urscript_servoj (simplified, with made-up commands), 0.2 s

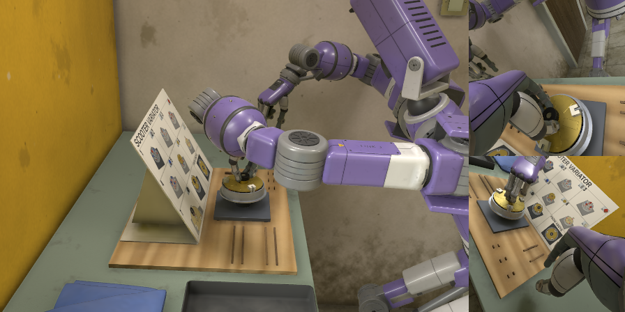R joints 140 84 -87 122 97 -65 5, 472 -271 149, 1 1 -100, 82 57 1, 14, tips 15 26 125, 15 67 125, 6 43 75, -10 40 66. L joints 129 16 -86 65 127 -90 -82, 533 -16 109, 1 -1 -100, 68 73 0, 21, tips 19 -29 124, 23 -66 125, 5 -63 124, -10 -43 56. Torso joints 253. Base. Camera 441 1114 657, 9 -91 -40, -99 -11 2
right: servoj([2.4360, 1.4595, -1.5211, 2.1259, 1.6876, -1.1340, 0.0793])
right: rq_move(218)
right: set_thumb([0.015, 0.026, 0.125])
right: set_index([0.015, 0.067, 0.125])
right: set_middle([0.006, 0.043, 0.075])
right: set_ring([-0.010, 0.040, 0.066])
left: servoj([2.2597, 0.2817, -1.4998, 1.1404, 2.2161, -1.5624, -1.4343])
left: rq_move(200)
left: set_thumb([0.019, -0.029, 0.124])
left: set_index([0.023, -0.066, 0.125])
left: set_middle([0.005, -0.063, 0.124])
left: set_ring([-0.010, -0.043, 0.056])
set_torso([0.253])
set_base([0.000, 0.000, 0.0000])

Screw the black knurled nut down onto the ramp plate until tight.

right: set_index([0.015, 0.067, 0.126])
right: set_middle([0.006, 0.044, 0.074])
left: servoj([2.2536, 0.2062, -1.4946, 1.0370, 2.2079, -1.6977, -1.5890])
left: rq_move(240)
left: set_thumb([0.015, -0.061, 0.111])
left: set_index([0.021, -0.048, 0.119])
left: set_middle([0.006, -0.050, 0.118])
left: set_ring([-0.010, -0.042, 0.056])
